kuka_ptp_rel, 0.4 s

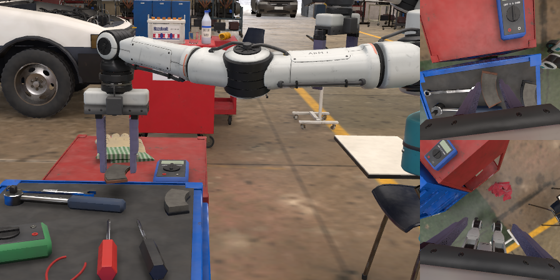R joints 110 13 -83 97 -69 98 -93, 373 5 1094, 0 0 -100, 0 -100 0, 128. L joints 82 48 -69 40 -105 96 -55, 561 531 940, 0 0 -100, -71 -70 0, 52. Torso joints 371. Camera -395 1247 1319, 67 -70 -26, -72 -70 2

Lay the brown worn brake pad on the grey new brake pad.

R: PTP_REL {A1 0.00, A2 0.05, A3 0.01, A4 0.04, A5 0.00, A6 0.00, A7 0.01}
L: PTP_REL {A1 -4.79, A2 10.06, A3 1.66, A4 19.62, A5 3.36, A6 1.27, A7 9.23}
L: GRIP(42.0)
